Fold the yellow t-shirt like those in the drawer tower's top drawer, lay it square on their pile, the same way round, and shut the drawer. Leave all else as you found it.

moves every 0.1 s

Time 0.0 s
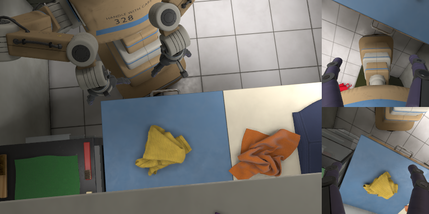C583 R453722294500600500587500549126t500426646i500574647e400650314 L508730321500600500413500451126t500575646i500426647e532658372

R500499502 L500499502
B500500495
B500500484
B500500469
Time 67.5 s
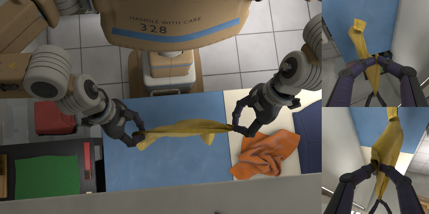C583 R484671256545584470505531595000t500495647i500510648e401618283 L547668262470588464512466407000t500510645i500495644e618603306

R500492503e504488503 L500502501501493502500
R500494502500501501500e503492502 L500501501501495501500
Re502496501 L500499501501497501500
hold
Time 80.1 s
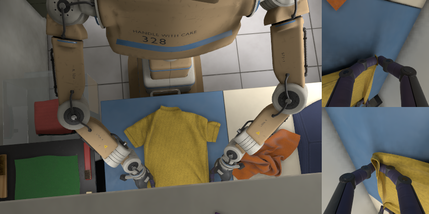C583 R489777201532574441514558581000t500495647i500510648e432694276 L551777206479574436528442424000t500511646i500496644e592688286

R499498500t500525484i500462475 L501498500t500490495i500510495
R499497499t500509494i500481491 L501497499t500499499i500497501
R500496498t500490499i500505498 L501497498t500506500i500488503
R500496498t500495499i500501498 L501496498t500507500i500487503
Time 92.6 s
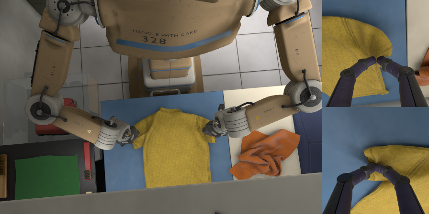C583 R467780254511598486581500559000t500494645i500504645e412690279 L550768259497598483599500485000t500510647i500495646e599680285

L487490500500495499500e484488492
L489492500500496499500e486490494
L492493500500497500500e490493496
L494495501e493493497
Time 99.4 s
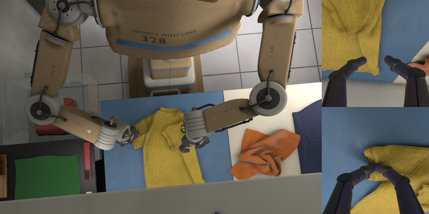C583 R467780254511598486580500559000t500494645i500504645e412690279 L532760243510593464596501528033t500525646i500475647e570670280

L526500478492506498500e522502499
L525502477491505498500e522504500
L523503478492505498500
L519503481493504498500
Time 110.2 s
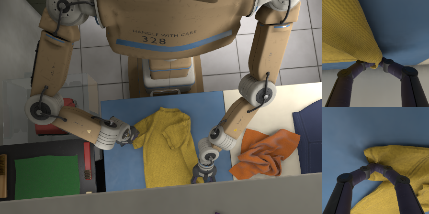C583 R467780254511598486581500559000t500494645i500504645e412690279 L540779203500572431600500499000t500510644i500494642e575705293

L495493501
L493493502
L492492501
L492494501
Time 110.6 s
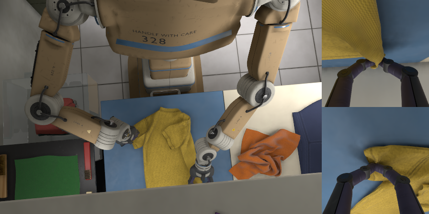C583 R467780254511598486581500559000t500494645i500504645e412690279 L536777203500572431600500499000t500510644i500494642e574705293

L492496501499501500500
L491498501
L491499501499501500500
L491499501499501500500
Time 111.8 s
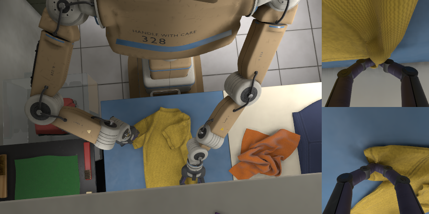C583 R467780254511598486581500559000t500494645i500504645e412690279 L528778202497570429600500495000t500510644i500494642e563704294

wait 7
Lt500475485i500532478
Lt500485492i500520489
Lt500499500i500500501
Lt500507502i500489504
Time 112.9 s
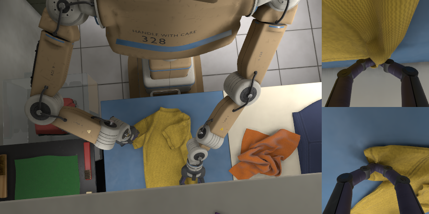C583 R467780254511598486581500559000t500494645i500504645e412690279 L528778202497570429600500495000t500511644i500494643e562704294

Lt500507502i500487504
Lt500507502i500487504
Lt500503501i500495501
Lt500501500
Lt500502500i500499500
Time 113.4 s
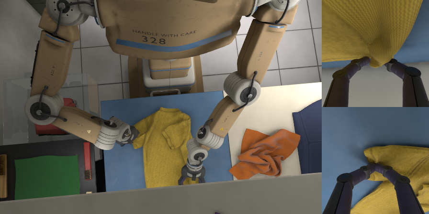C583 R467780254511598486581500559000t500494645i500504645e412690279 L528778202497570429600500495019t500518646i500482647e562704294

L501497503i500498500
L500496503t500505500i500495500
L500496503
L500495503t500506500i500494500
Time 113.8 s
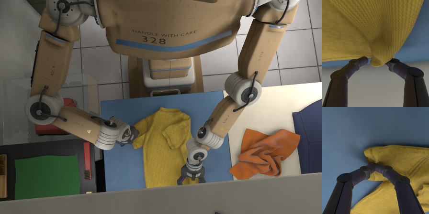C583 R467780254511598486581500559000t500494645i500504645e412690279 L528778203497570429600500495028t500523646i500478647e563704294

L499494503
L498493503t500506500i500494500
L499490503
L499486503t500504500i500496500
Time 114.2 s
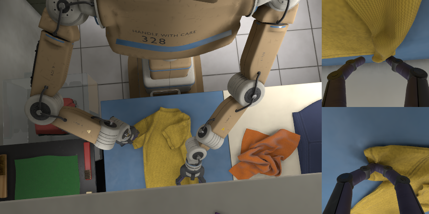C583 R467780254511598486581500559000t500494645i500504645e412690279 L527775203497570429600499495041t500529646i500472647e566704294

L500482504
L503481505t500501500
L507481505
L512481507501500500500
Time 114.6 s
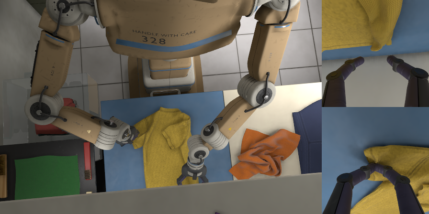C583 R467780254511598486581500559000t500494645i500504645e412690279 L528767205497571429600500495043t500531646i500470647e574704292

L518481511
L523483514503501500500
L526487515506501500500
L527491516508501500500
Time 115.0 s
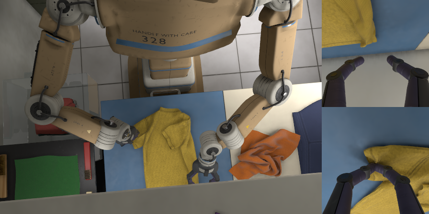C583 R467780254511598486581500559000t500494645i500504645e412690279 L538761210496575433600500494043t500531646i500470647e587705294

L525494516508502500500
L523496515507502500500
L518498511506501500500
L513499508
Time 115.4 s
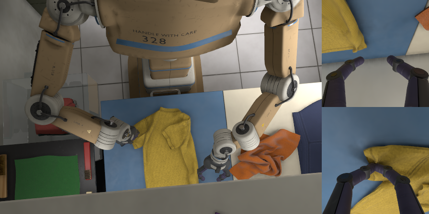C583 R467780254511598486581500559000t500494645i500504645e412690279 L547760216495580440600500492044t500531646i500470647e594707297

L506499505502500499500
hold
hold
hold
hold
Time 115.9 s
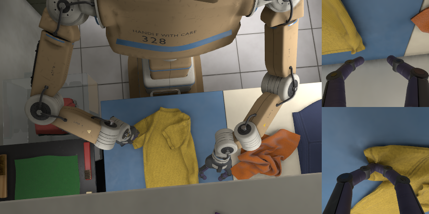C583 R467780254511598486581500559000t500494645i500504645e412690279 L548760216496581441600500492044t500531646i500470647e594707297

L499499501
hold
L499499501
hold
hold
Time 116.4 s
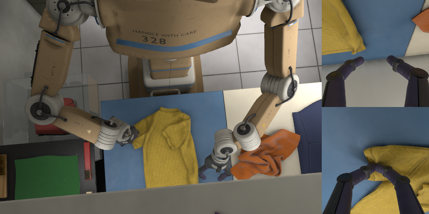C583 R467780254511598486581500559000t500494645i500504645e412690279 L547760216496581441600499492044t500531646i500470647e594707297

R501496502500502501500
R502491501500504501500
R505486501500505500500
R506484501500506500500t500524485i500466475
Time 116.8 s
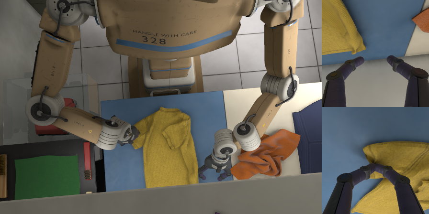C583 R468777254509599486583500555000t500494645i500504645e413689278 L547760216496581441600500492044t500531646i500470647e594707297

R507483501500506500500t500523486i500467477
R508484502500506500500t500526483i500463472e510490493
R509485501500507501500t500528481i500460468e514485490
R510486502500508501500e515484490
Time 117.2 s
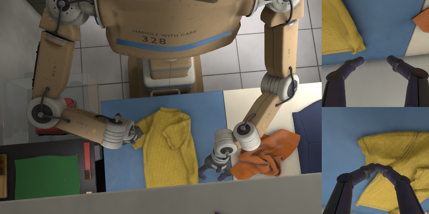C583 R471771254508599485588500547000t500494645i500504645e417685275 L547760216496581441600499492044t500531646i500470647e594707297

R512487502500507500500e515485491
R513487502500507500500t500525483i500463472e516486492
R513489502500507500500t500520488i500471480e517487493
R512491502500506500500t500513492i500479487e516488494
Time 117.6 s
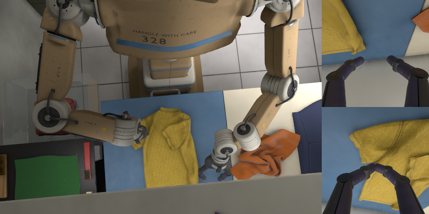C583 R476766254506598484593500536000t500494645i500504645e423679272 L547760216496581441600500492044t500531646i500470647e594707297

R509493501500504500500t500507495i500488493e512492496
R506495501500503500500t500500498i500498498e509493497
R503497502t500498500i500501500e505498499
Rt500499500i500501500e501501500
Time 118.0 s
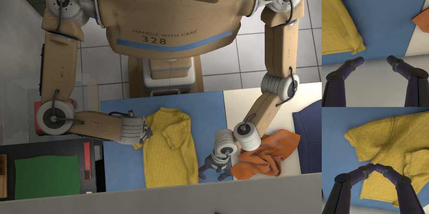C583 R479764254505598483595501532000t500491644i500505645e427676271 L547760216496581441600500492044t500531646i500470647e594707297

hold
Rt500498501i500503502
Rt500489501i500514502
R497499501500498500500t500478501i500525501
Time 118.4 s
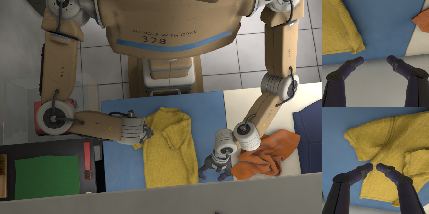C583 R479764254505598483595500532012t500484646i500513647e427676271 L547760216496581441600500492044t500531646i500470647e594707297

R494500501501495500500t500478500i500524500
R490502502501493501500t500486500
R489503502501491501500t500495500i500507500
R489504503501490500500i500502500
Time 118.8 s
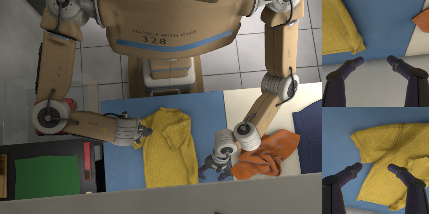C583 R475766254506599486590501543049t500467646i500532647e423676271 L547760216496581441600500492044t500531646i500470647e594707297

R489505503501490500500t500501500
R491506502501491501500
R492506502501491501500i500499500
R493506502501493500500
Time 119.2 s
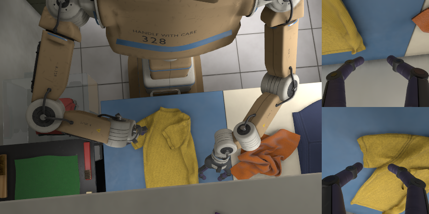C583 R471769255507599488583500555048t500467646i500532647e419677272 L547760216496581441600500492044t500531646i500470647e594707297

R493507502500496500500t500501500
R494508501
R494509501
R496510502
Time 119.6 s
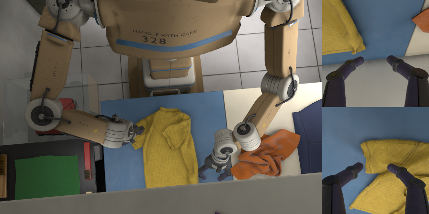C583 R468773255507599489582500557047t500468646i500531647e417679274 L547760216496581441600500492044t500531646i500470647e594707297

R498510502500500500500
R499509501
R500508501
R500505501
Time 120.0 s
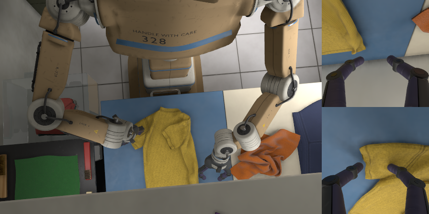C583 R468778255507599489582500557047t500468646i500531647e417682274 L547760216496581441600500492044t500531646i500470647e594707297

R500503501
hold
hold
hold
R500499501
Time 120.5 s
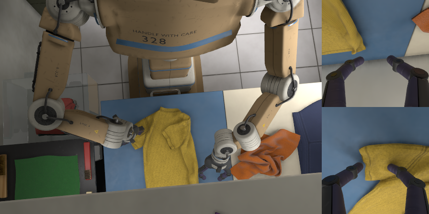C583 R468778255507599489582500557047t500468646i500531647e417683274 L547760216496581441600500492044t500531646i500470647e594707297

R500501501
R501502501
R501501501
R500501501
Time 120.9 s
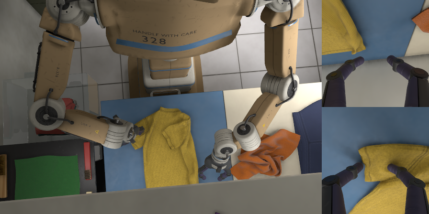C583 R468779255507599489582500557047t500468646i500531647e418683275 L547760216496581441600500492044t500531646i500470647e594707297

R500501501
R500501501
R500502501
Rt500503500i500495500
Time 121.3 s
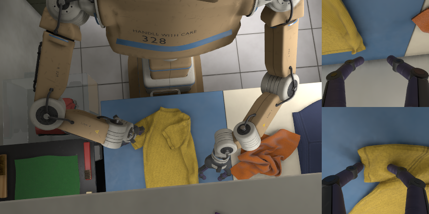C583 R469780255508599489582500557046t500468646i500531646e418684275 L547760216496581441600500492044t500531646i500470647e594707297

Rt500511497i500483496
Rt500505499i500493499
Rt500513497i500482495
Rt500514496i500482494
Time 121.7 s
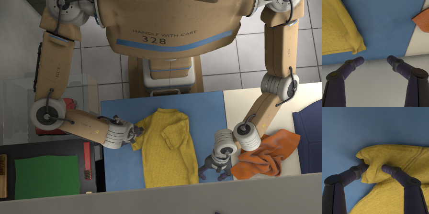C583 R468780255508599489582500557026t500477644i500519644e418684275 L547760216496581441600500492044t500531646i500470647e594707297

R500500501t500509498i500488497
R500500501t500503501i500497501
R501501501t500499503i500504504
R501501501t500498502i500505503
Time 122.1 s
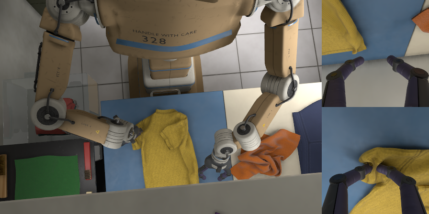C583 R468781255507599488582501557006t500487643i500509643e418684275 L547760216496581441600500492044t500531646i500470647e594707297

R501502501t500498502i500504502
Rt500497502i500505502
R501501501t500492503i500509503
Rt500487503i500515504
Rt500486502i500516503
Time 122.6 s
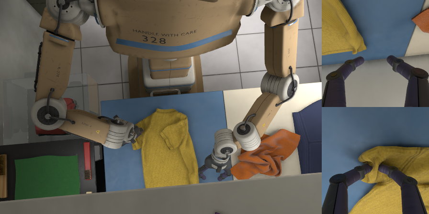C583 R469781255507599488582501557013t500484644i500514644e418684275 L547760216496581441600500492044t500531646i500470647e594707297

Rt500486502i500516503
R499502502t500489502i500515503
Rt500491502i500514503
R499502502t500493502i500513503
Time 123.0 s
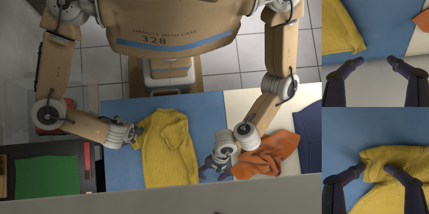C583 R469780255507599488582500557035t500473645i500524645e418684275 L547760216496581441600500492044t500531646i500470647e594707297

R499502502t500502500i500498501
R499502502t500515496i500479494
Rt500527490i500463484
R499501502t500530487i500460478
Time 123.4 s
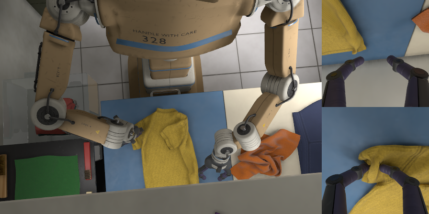C583 R468781255507599489582500557007t500485642i500508641e418684275 L547760216496581441600500492044t500531646i500470647e594707297

Rt500519493i500475488
R500499502t500511497i500486495
R500500501t500505500i500493500
R500502501t500501501i500500502
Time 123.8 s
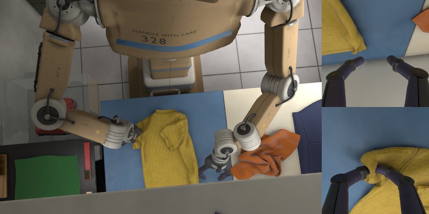C583 R468781255507599489582501557000t500488642i500505641e418684275 L547760216496581441600500492044t500531646i500470647e594707297

Rt500497502i500505503
Ri500504503
R500502501t500497502i500504502
Rt500494503i500508503
R500501501t500491503i500512503
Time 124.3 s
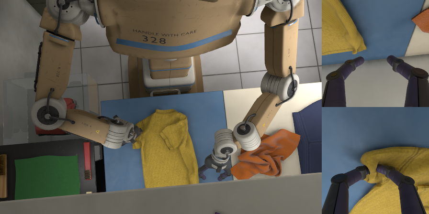C583 R468781255507599489582501557003t500488643i500508643e418684275 L547760216496581441600500492044t500531646i500470647e594707297

Rt500490503i500513503
Rt500489503i500513503
Rt500490503i500512503
Rt500493503i500508503
